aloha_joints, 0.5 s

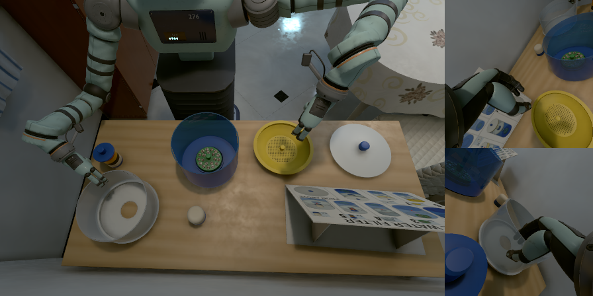R joints 29 27 15 100 95 -102 -7, 538 -272 104, 19 21 -96, 64 72 28, 24, tips 13 21 105, 18 58 105, 4 58 105. L joints 76 105 -58 118 128 -71 33, 439 323 262, -18 -6 -98, -91 39 15, 25, tips 13 -21 104, 18 -58 105, 4 -58 105. Torso joints 213. Base. Camera 734 145 783, -41 -4 -91, -2 100 -4
[1.334, 1.830, -1.011, 2.062, 2.230, -1.232, 0.577, 0.31, 0.013, -0.021, 0.104, 0.018, -0.058, 0.105, 0.004, -0.058, 0.105, 0.514, 0.476, 0.265, 1.747, 1.649, -1.787, -0.123, 0.30, 0.013, 0.021, 0.105, 0.018, 0.058, 0.105, 0.004, 0.058, 0.105, 0.213, 0.000, 0.000, 0.000]

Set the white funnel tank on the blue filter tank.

[1.334, 1.831, -1.011, 2.062, 2.232, -1.233, 0.576, 0.31, 0.013, -0.021, 0.104, 0.018, -0.058, 0.105, 0.004, -0.058, 0.105, 0.480, 0.430, 0.269, 1.700, 1.596, -1.733, -0.230, 0.10, 0.013, 0.030, 0.105, 0.018, 0.052, 0.106, 0.004, 0.049, 0.105, 0.213, 0.000, 0.000, 0.000]
